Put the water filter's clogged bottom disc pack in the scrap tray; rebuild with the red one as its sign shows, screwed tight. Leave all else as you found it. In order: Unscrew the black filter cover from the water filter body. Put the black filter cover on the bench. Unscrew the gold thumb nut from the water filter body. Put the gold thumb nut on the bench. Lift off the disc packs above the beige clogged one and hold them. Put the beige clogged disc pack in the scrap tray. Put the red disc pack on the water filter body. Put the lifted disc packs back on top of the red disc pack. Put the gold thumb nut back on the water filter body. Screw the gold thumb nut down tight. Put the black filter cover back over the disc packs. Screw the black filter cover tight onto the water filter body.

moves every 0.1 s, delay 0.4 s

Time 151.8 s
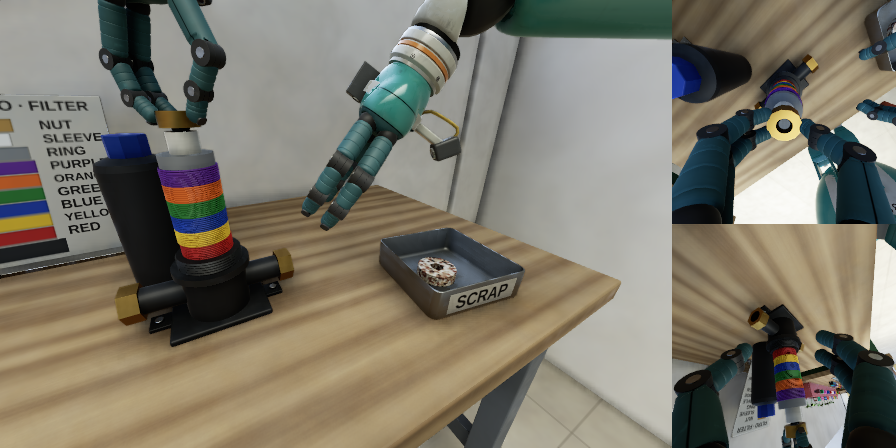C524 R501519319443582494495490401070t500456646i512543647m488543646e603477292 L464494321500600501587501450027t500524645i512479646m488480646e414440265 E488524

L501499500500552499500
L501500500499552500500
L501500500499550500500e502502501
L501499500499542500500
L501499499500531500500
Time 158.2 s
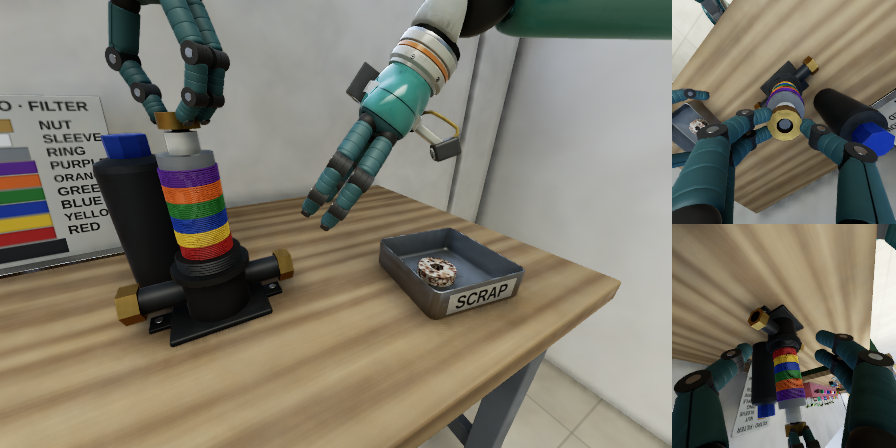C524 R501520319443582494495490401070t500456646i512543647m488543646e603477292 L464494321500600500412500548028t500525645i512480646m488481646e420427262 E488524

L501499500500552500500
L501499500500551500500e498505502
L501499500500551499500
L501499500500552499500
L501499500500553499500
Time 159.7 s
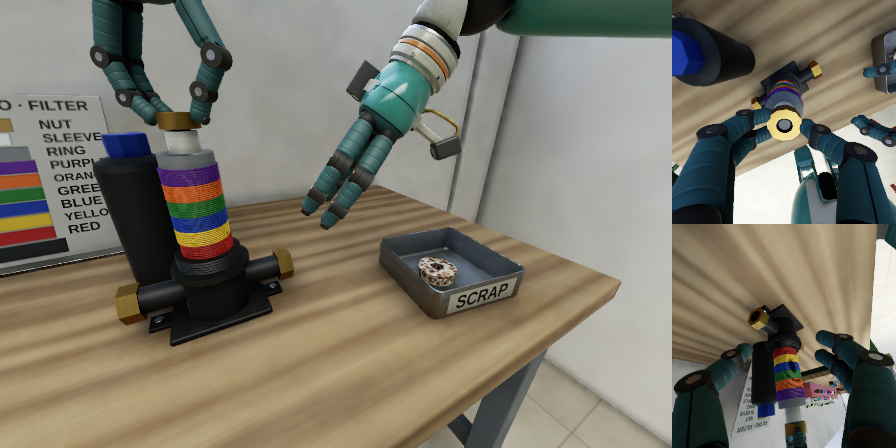C524 R501519319443582494495490401070t500456646i512543647m488543646e603476292 L464494321499600500595501469027t500525645i512479646m488480646e415439265 E488524

L502499499499552499500
L501499499500552499500
L501499499500552499500
L501499499499550500500
L501499499499542500500
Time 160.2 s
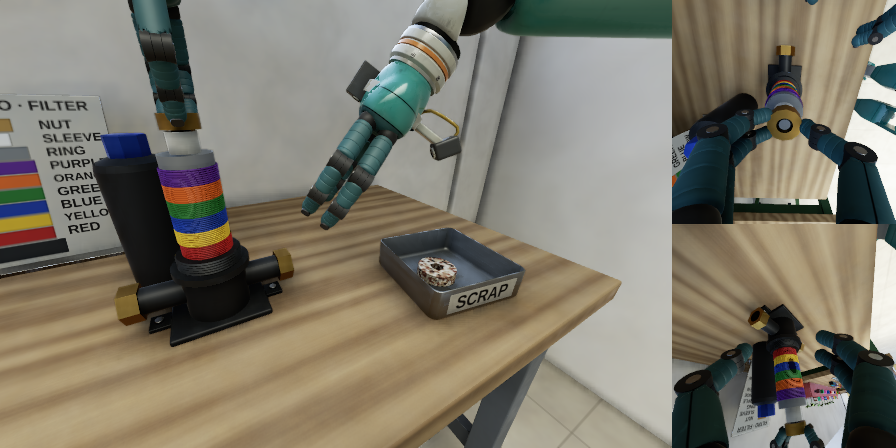C524 R501519319443582494495490401070t500456646i512543647m488543646e603477292 L464495321500600500527500404028t500525645i512479646m488480646e414443266 E488524

L501499499499531500500
L501499499500517500500
L501499500500506500500
hold
hold
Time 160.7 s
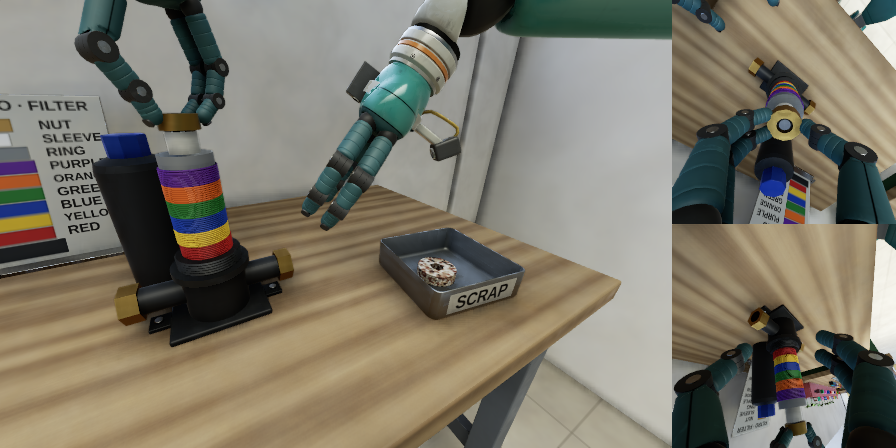C524 R501520319443582494495490401070t500456646i512543647m488543646e603477292 L464495321500600500443501418028t500525645i512479646m488481646e414446266 E488524

Lt500476491i500520493m500518493
L501499499500499500500t500492498i500507498m500506498
L501499499500498500500t500501500i500499500m500499500
L500499499499496501500t500502500i500498500m500498500e502495500
L500499499499486501500t500503500i500497500m500497500
L501500500500474500500t500503500i500496500m500497500
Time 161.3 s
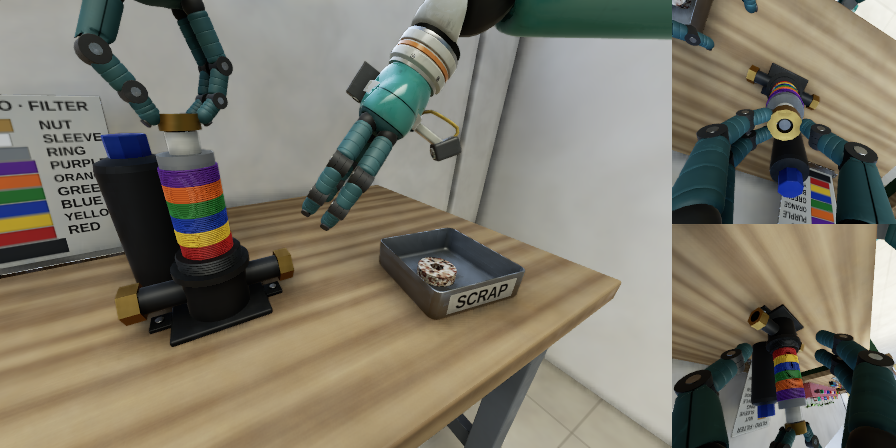C524 R501520319443582494495490401070t500456646i512543647m488543646e603477292 L464495321501600501435501424028t500525645i512480646m488481646e413446266 E488524

L500500500500462500500t500506500i500492500m500491500
L499500500500452501500m500492500
L499500500500448501500t500502500m500494500
L500500500500447500500t500499500
L500500500500447500500e501492498
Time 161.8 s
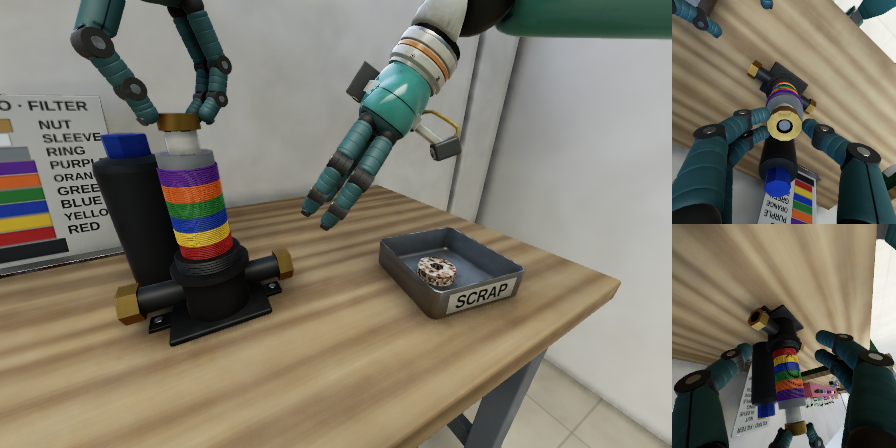C524 R501519319443582494495490401070t500456646i512543647m488543646e603477292 L464494321500600500460500408037t500530645i512475646m488476646e414444266 E488524

L500500500500447501500
L500499500501447501500
L500500500500448500500
L500500500500447500500
L500500500500447501500
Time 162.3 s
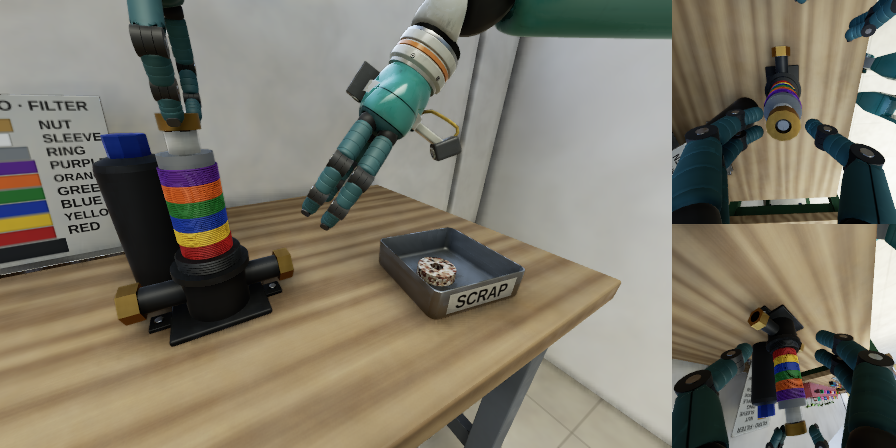C524 R501519319443582494495490401070t500456646i512543647m488543646e603476292 L464494321500600500555500416046t500532645i512469646m488469647e415441266 E488524

L500500500500447501500e502490497
L500500500500447500500
L500499500500448500500
L500500500500447501500
L500500500500447501500
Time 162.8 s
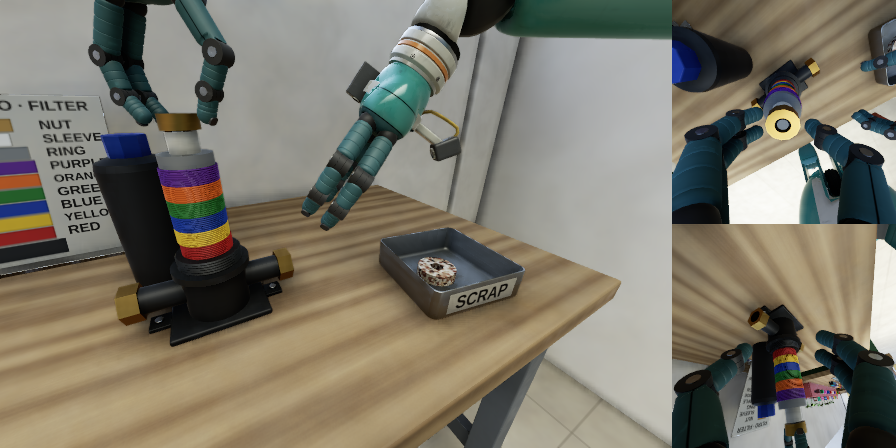C524 R501520319443582494495490401070t500456646i512543647m488543646e603477292 L464495321500600500600500501045t500532645i512469646m488469647e416437265 E488524

L500500500500447501500
L500500499500447501500
L500499500501447500500e504489497
L500499500501448500500
L500500500500447500500
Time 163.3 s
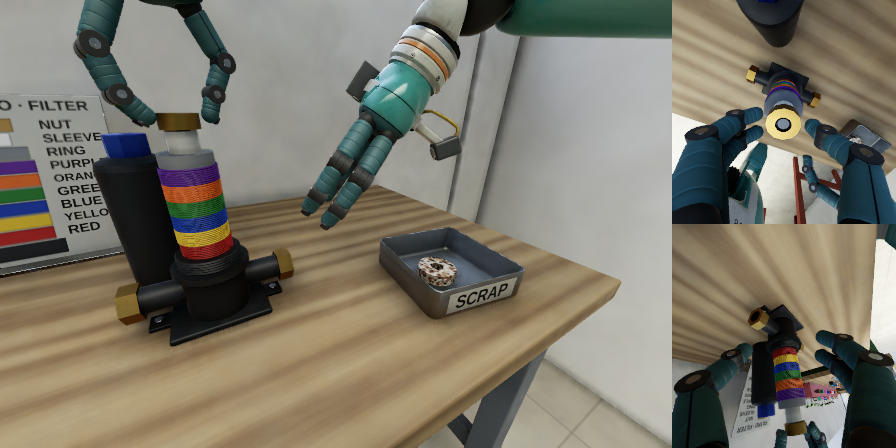C524 R501519319443582494495490401070t500456646i512543647m488543646e603476292 L464494321500600500552500585045t500532645i512469646m488469646e417434264 E488524

L500501500499447501500
L500500500500447501500
L501499500501447500500
L500500499500447500500e506488497
L500500500500447500500
